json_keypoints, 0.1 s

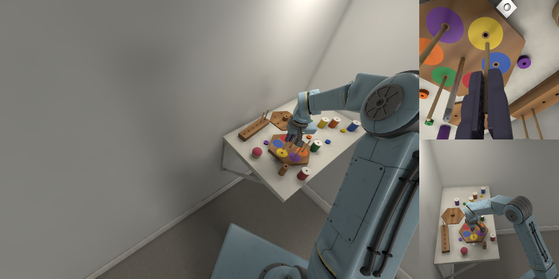R 574 105 121, 1 1 -100, -42 91 0, 4. Base. Camera 9 217 655, 59 28 -76, 43 -90 0
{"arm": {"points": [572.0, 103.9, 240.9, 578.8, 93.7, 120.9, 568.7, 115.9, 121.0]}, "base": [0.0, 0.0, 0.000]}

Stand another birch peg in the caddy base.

{"arm": {"points": [569.7, 100.7, 227.0, 575.2, 92.2, 107.0, 566.9, 110.4, 107.0]}, "base": [0.0, -0.1, 0.000]}
